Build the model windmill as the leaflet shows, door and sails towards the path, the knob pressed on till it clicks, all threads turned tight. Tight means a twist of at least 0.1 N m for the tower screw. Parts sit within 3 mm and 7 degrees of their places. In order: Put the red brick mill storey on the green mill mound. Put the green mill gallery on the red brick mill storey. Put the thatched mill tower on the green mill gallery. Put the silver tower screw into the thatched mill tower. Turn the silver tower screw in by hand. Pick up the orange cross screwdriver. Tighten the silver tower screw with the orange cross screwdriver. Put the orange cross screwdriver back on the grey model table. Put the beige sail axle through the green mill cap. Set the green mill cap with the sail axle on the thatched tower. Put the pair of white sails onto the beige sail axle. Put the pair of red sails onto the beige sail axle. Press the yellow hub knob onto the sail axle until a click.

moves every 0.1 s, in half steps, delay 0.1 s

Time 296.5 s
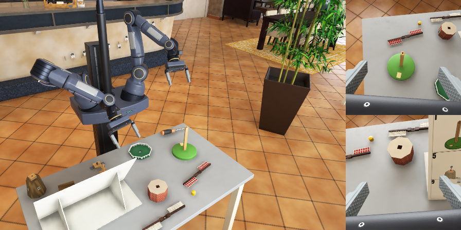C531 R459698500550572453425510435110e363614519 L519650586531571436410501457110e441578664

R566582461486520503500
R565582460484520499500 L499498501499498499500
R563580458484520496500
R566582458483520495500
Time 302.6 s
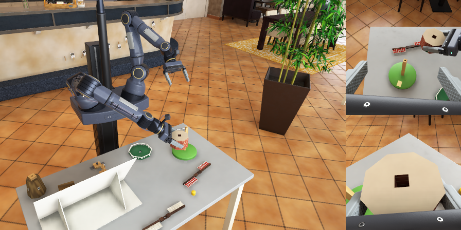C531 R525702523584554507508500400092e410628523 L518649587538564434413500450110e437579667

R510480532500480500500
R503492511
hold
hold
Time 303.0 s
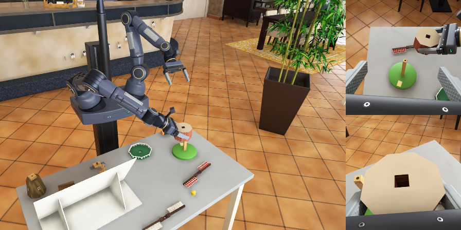C531 R528697531581555521525500403092e414624527 L518649587538564434413500450110e437579667

R503496520
R509496542
R516496566501498499500
R519498578
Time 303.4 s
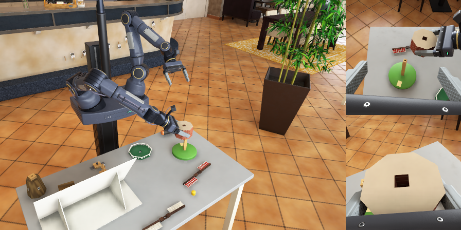C531 R530697537581554521525500403092e415624528 L518649587538564434413500450110e437579667

R522498589
R521498587
R513500563
R506504537
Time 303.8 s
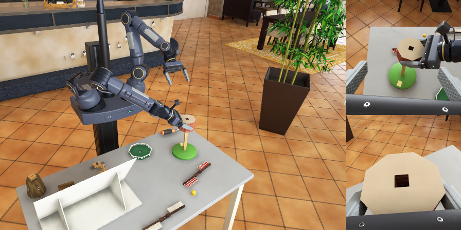C531 R535697554581554522526500403092e421624533 L519649587538564434413500450110e437579667

R502506516
R500508506
R497508500
R497506500 L496498501
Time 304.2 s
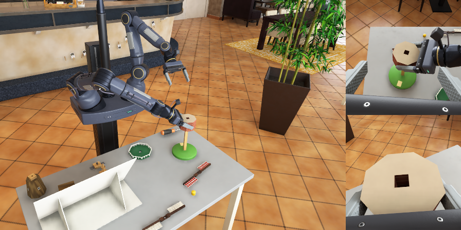C531 R536699557581554522526500403092e423625534 L519649587538564434413500450110e438579667

hold
hold
R497498500
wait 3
R496500501
R496504501
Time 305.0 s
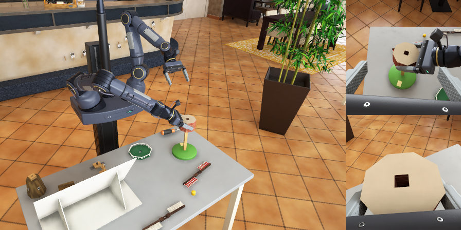C531 R536700557581554522526500403092e423626533 L518649587538564433413500450110e437579667

R497506500
R497506500
R497504500
hold
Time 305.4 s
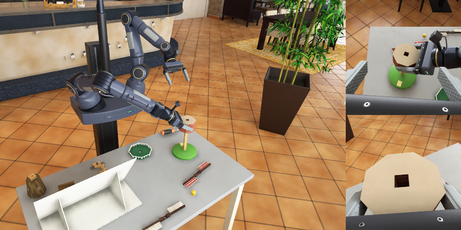C531 R536702557581554522526500403092e423628532 L518649587538564433413500450110e437579667

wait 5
R497498503
hold
hold
hold
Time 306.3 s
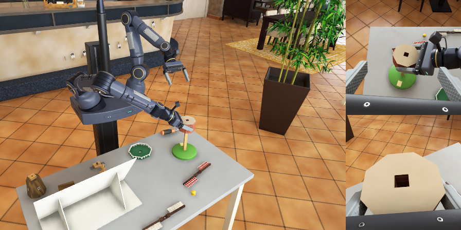C531 R536703558581554522526500403092e423628532 L518649587538564433413500450110e437579667

R497512500
R497528500
R497548500
R497560500
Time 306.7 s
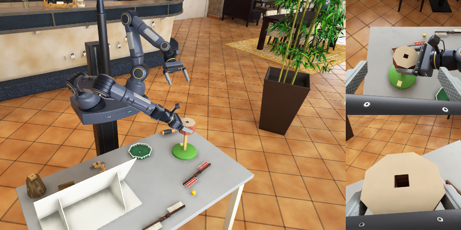C531 R536707558581554522526500403092e424631531 L518649587538564433413500450110e437579667

R497564500
R497566500
R499568501
R499566501
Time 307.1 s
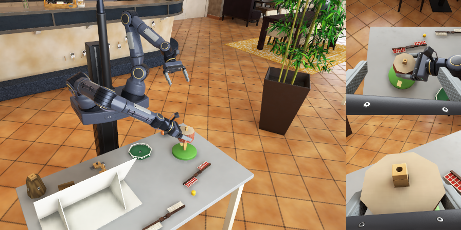C531 R536722557581554522526500403092e424646527 L518649587538564434413500450110e437579667

R497566500
R497564500
R497552500
R497540500499500499500
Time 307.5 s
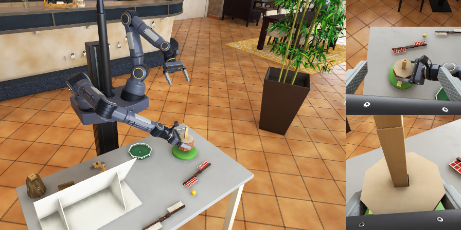C531 R536736557581554522526501403092e425661526 L518649587538564434413500450110e437579667

R499522499
R499512501
R499508501
R497506500
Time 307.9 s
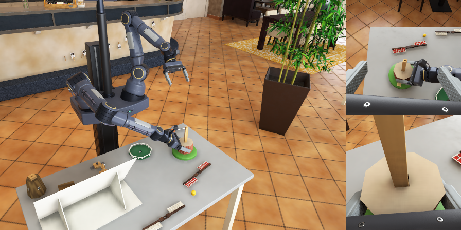C531 R536742557581554522526500403092e424668526 L518649587538564433413500450110e437579667

hold
hold
R499502501500500500518
hold
hold
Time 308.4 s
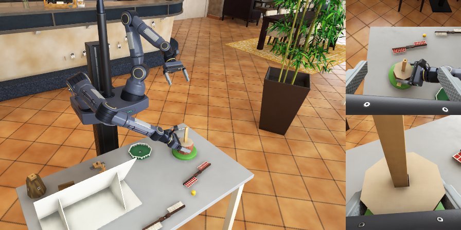C531 R536742557581554522526500403092e425668526 L518649587538564433413500450110e437579667

hold
hold
hold
R492494500
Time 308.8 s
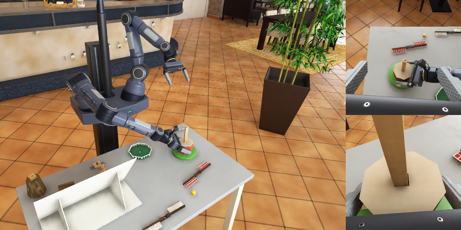C531 R536742557581554522526500403110e425669526 L518649587538564434413500450110e437579667

R482488496
R469480492
R457472489
R450466488
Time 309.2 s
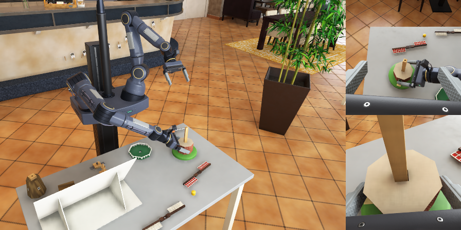C531 R533740556581554522526500403110e421667523 L518649587538564433413500450110e437579667

R449464486
R453468488
R465476493
R479484496500500500500
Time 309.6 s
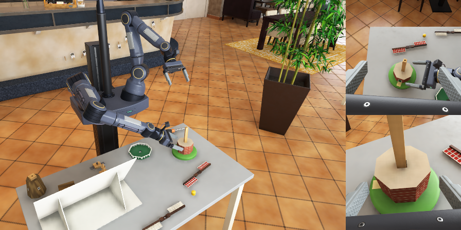C531 R522733554581554522526500403110e412662517 L518649587538564433413500450110e437579667

R490492499
hold
hold
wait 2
R476502496499504501460 L539498529
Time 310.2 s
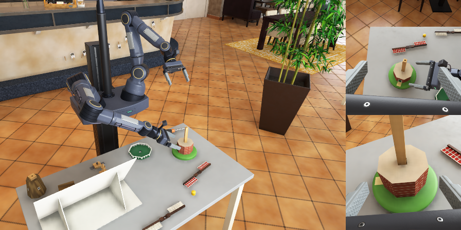C531 R520732553581554522526500403110e409660515 L518649587538564434413500450110e437579667

R449504489499508504460e467494482 L577498556
R422506483497512509460 L597500567
R404508479497516509500 L588500561
R392510476497518509460 L553498540
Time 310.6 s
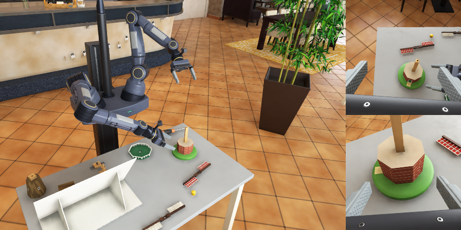C531 R510732551581557517520499402094e402658512 L532649596538564433413500450110e447578668

R389510476497518509460 L517498517
R389508476499518507460
R392508476500518506471
R392510476500518506500
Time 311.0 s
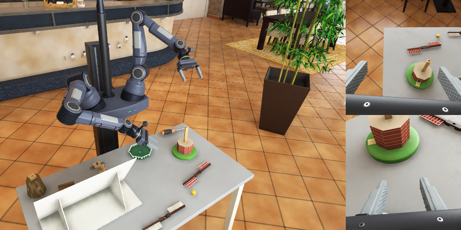C531 R487735545579562505507499400043e383660507 L539649601538564433413500450110e452577667

R392510476499518504500
R392508479500518503500
R395508479501518501500
R412506481503516500500
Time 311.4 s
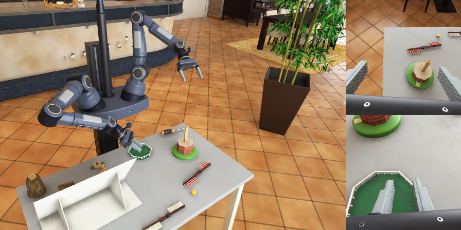C531 R464737540577564494493499400028e360663507 L539649601538564433413500450110e451577667

R438504487503512500500
R469502495
hold
R500500500
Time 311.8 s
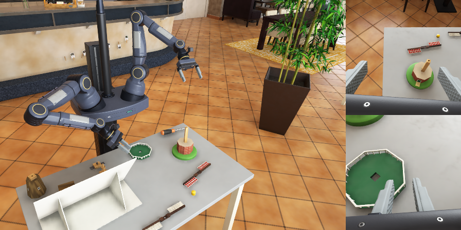C531 R450738537576564489485500401028e344665511 L539649601538564433413500450110e452577667

hold
hold
hold
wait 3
R508506500
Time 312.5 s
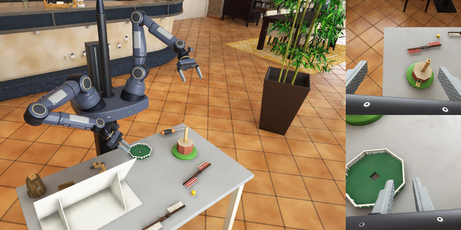C531 R450738537576564489485500401028e344665511 L539649600538564434413500450110e452577667

R520514500
R530524498
R537530497
R540532497
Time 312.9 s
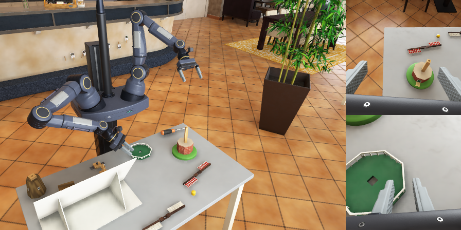C531 R455742536576564489485500401028e348668510 L539649601538564434413500450110e451577667

R540530497
R531526497
R521518498
R510508498
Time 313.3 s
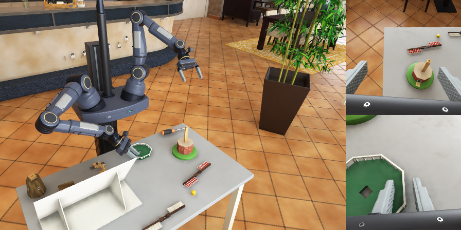C531 R463748535576564489485500401028e356675509 L539649601538564434413500450110e451577667

Re510496498
hold
hold
R499498501499500501472
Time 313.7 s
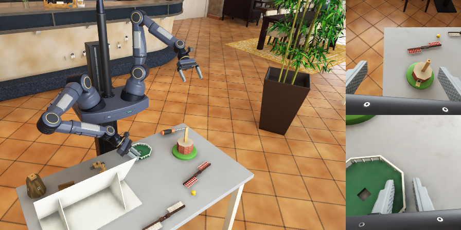C531 R464749535576564489485500401028e358675509 L539649601538564433413500450110e451577667

hold
hold
hold
hold
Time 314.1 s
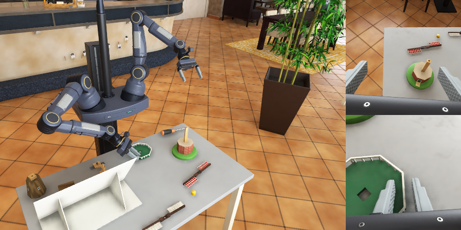C531 R463749535575565488485500401018e359675508 L539649601538564433413500450110e451577667

hold
hold
hold
R501482501
R503464503
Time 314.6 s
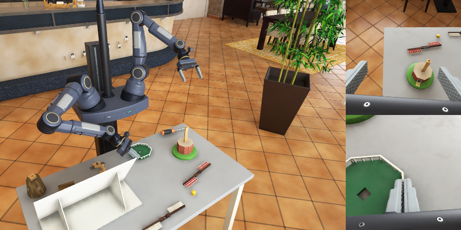C531 R463749535575565488485500401002e359675508 L539649601538564433413500450110e451577667

R514444511500502500500
R533430524
R558430540500504500500
R577438553500506500500
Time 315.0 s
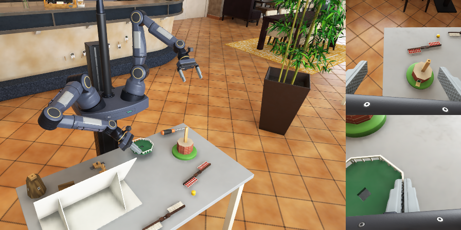C531 R467738537575565488484500401002e364666507 L539649601538564434413500450110e451577667

R587440560501508499500
R588440558500508497500
R584440554499510499500
R584436554500514500500
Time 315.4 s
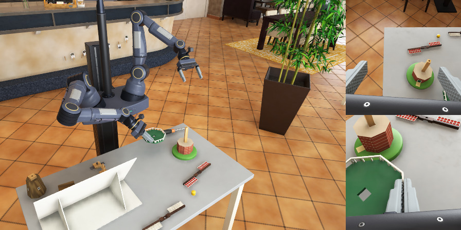C531 R485725549575564484479500402002e388660508 L539649601538564434413500450110e451577667

R583436553500518500500
R583434550500522500500
R581432546500526500500
R575432543499526499500
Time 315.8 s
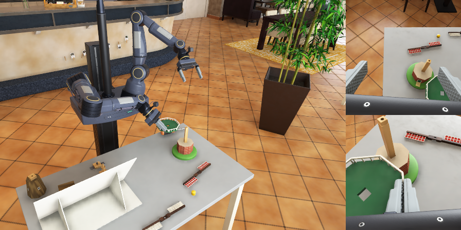C531 R504712560572565474466499406002e413653518 L539649601538564434413500450110e451577667

R564442537499522499500
R544458526501516499500e549492545
R521476512501510499500
R503492503
